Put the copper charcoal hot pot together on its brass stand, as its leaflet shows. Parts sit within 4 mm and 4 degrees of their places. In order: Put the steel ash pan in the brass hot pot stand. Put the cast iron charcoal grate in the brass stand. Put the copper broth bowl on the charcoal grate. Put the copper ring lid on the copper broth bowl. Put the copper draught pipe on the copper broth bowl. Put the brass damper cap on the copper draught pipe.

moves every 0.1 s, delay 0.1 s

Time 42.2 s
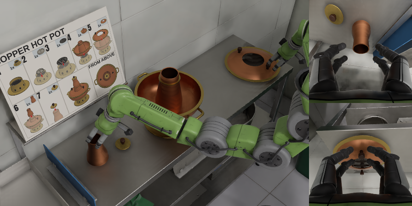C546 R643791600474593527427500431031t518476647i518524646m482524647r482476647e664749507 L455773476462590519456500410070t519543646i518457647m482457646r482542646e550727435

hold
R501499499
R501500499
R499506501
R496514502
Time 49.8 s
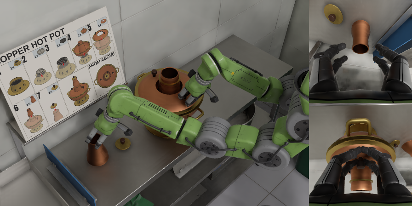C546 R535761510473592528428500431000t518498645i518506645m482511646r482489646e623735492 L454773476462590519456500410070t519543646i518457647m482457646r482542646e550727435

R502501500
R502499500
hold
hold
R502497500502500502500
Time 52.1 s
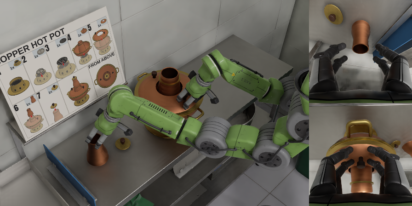C546 R536761510473592528428500431033t518476647i518524646m482525646r482475646e623736492 L454773476462590519456500410070t519543646i518457647m482457646r482542646e550727435

R514474498500499501500 L491526505t500495500i500505500m500505500r500495500
R521477505501498501500t500497500i500503500m500503500r500497500 L491524506500500500500t500495500i500505500m500505500
R530483517501497500500t500491500i500509500m500508500r500491500 L493519505t500495500i500505500m500505500r500495500
R537490526501496500500t500486500i500514500m500514500r500486500 L496512503t500495500i500505500m500505500r500495500
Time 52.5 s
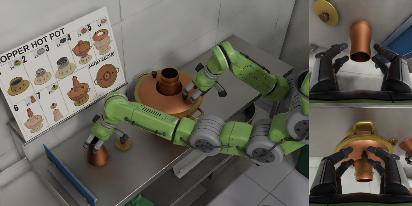C546 R542752511471592528430499429036t518474647i518526646m482526646r482474646e627733491 L450784478463591518456500410061t519538646i518462647m482462646r482538646e546726437

R540496532500496500500t500487500i500514500m500513500r500487500 L499505501t500495500i500505500m500505500r500495500
R540500534501496500500i500509500m500509500 Lt500495500i500505500m500505500r500495500
R539501535501497500500 Lt500495500i500505500m500505500r500495500
R538502534501497500500r500498500 Lt500495500i500505500m500505500r500495500
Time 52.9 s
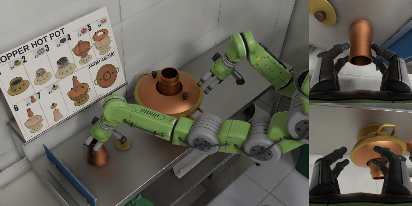C546 R558750524468591527434499424064t518460647i518540646m482540646r482460646e639736495 L449786478462591518456500410049t519532646i518467647m482467646r482532646e544726438

R537503534501497500500 Lt500495500i500505500m500505500r500495500
R536503533501497500500 Lt500499500i500501500m500501500r500499500
R531503528501498500500 Lt500496499i500507499m500507499r500494499
R523502520501499499500 Lt500491498i500514497m500514497r500487497
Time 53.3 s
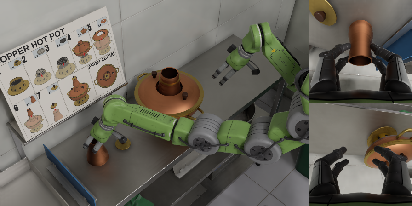C546 R573751537466590526438499422065t518459647i518541646m482540646r482459646e651740497 L449786478462591518456500410045t519530647i518469647m482469647r482531647e544726438

R513501511501499499500e506498499 Lt500488496i500518495m500518495r500482495
Re502498499
hold
Lr500484496
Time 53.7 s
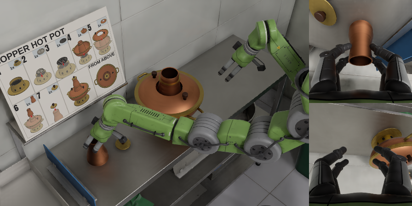C546 R577752541466591526439500421066t518459647i518541646m482540646r482459646e655740496 L449787478462591518456500410041t519528646i518472646m482471646r482529646e544725438

hold
hold
L505487503500502501500
L510475506500504501500
L519463513500505501500
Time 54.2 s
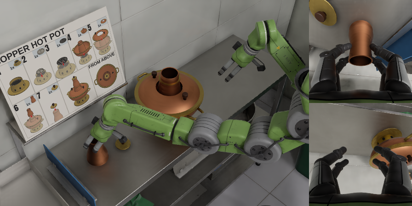C546 R577752541467591526439500421066t518459647i518541646m482540646r482459646e655740496 L449785479462591519455500411041t519528646i518472646m482471646r482529646e545726438

L527458518500505500500
L531455521500505500500
L531456522500506500500
L531456522500506499500
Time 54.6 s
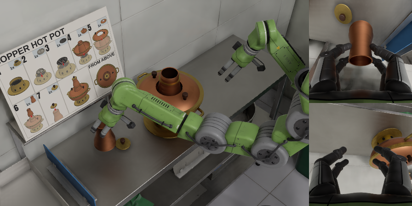C546 R577752541467591526439500421066t518459647i518541646m482540646r482459646e655740496 L459769485463590521449500414041t519528646i518472646m482472646r482529646e551726439

L531456522500506499500
L531457522500506499500
L532457523500506500500
L532456523500505500500
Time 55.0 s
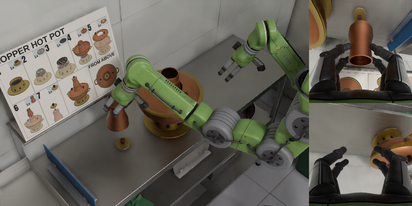C546 R577752541467591526439500421066t518459647i518541646m482540646r482459646e654740496 L472752495465590525442500419041t519528646i518472646m482472646r482529646e556722442

L532456522499505499500
L533456522499506499500
L533457522500506499500
L534459523500506500500
